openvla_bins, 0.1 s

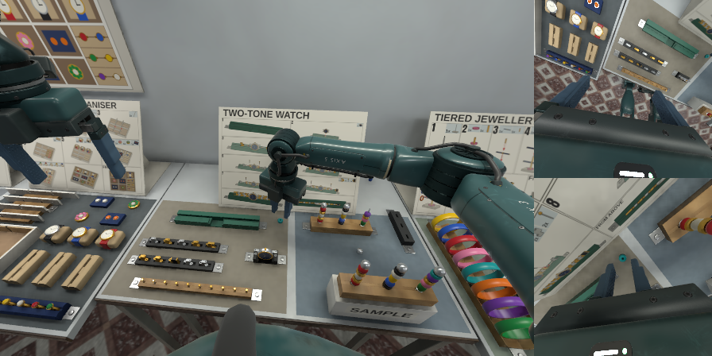R 39 92 582, 1 77 64, 84 34 -42, 29. L -300 -9 327, 0 76 65, 99 -7 9, 110. Base. Camera 492, 0 -77 -64

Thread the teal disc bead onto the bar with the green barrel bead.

128 131 130 128 128 128 67 128 128 128 128 128 128 255 128 128 128
